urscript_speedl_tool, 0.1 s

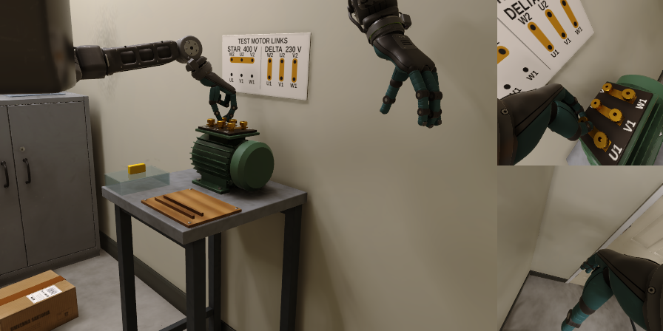R 287 94 735, 2 100 4, 41 3 -91, 96, tips 15 -12 123, 21 106 124, 4 106 125, -13 107 122. L -74 184 1244, -1 100 1, -95 0 -31, 8, tips 28 -35 123, 23 -62 126, 6 -55 124, -10 -42 57. Base. Camera 370, 1 26 97, 100 -2 0

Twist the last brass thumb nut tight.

speedl(in_tool([0.000, 0.000, 0.000, 0.00, 0.00, 0.00]), a=5) # right
rq_move(0) # right
set_thumb([0.000, 0.000, 0.000]) # right
set_index([0.000, 0.000, 0.000]) # right
set_middle([0.000, 0.000, 0.000]) # right
set_ring([0.000, 0.000, 0.000]) # right
speedl(in_tool([-0.003, 0.007, -0.001, 0.02, -0.01, 1.83]), a=5) # left
rq_move(255) # left
set_thumb([-0.023, 0.000, 0.005]) # left
set_index([0.000, 0.000, 0.000]) # left
set_middle([0.000, 0.000, 0.000]) # left
set_ring([0.000, 0.000, 0.000]) # left
set_base([0.000, 0.000, 0.00])
